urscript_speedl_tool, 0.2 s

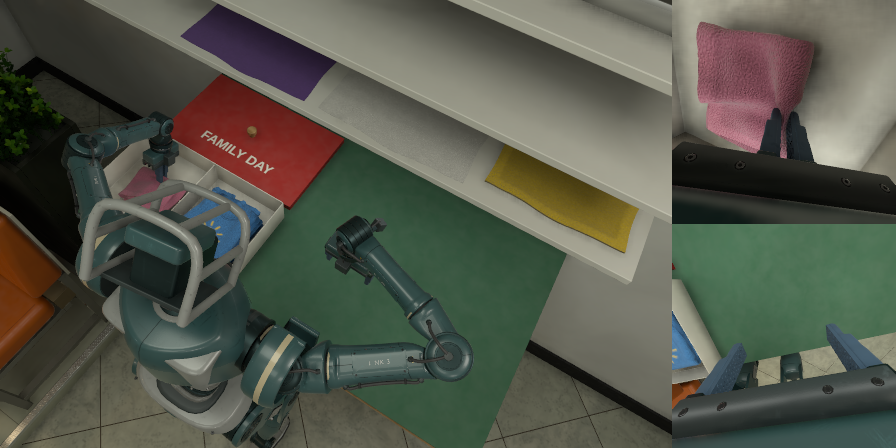R 91 1112 507, 2 100 10, 83 3 -56, 100. L -495 1379 936, -17 95 -27, 50 32 80, 8. Base. Camera 1420, 5 87 49, 100 -5 0

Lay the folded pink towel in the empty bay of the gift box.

speedl(in_tool([0.000, 0.000, 0.000, 0.00, 0.00, 0.00]), a=5) # right
rq_move(24) # right
speedl(in_tool([0.001, 0.035, -0.020, -0.15, 0.01, 0.01]), a=5) # left
rq_move(245) # left
set_base([0.000, 0.000, 0.00])
